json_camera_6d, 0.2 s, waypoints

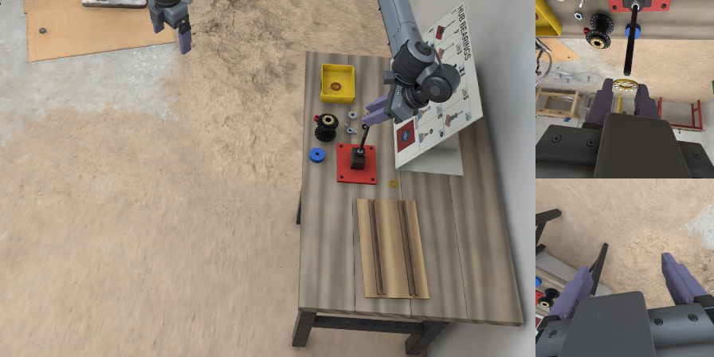R -246 -362 1472, -5 54 84, -72 -61 35, 94. L 257 -160 1432, -62 25 74, -31 79 -52, 32. Base. Camera 2153, 5 -54 -84
{"right": {"position": [-0.246, -0.362, 1.472], "rotation": [-0.697, 0.587, -0.413, -0.716, -0.606, 0.347], "gripper": 0.094}, "left": {"position": [0.257, -0.160, 1.432], "rotation": [0.722, 0.554, 0.414, -0.308, 0.794, -0.525], "gripper": 0.032}, "base": [0.000, 0.000, 0.000]}

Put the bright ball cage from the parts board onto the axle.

{"right": {"position": [-0.246, -0.362, 1.472], "rotation": [-0.697, 0.587, -0.413, -0.716, -0.606, 0.347], "gripper": 0.094}, "left": {"position": [0.257, -0.153, 1.444], "rotation": [0.723, 0.550, 0.419, -0.302, 0.796, -0.525], "gripper": 0.000}, "base": [0.000, 0.000, 0.000]}
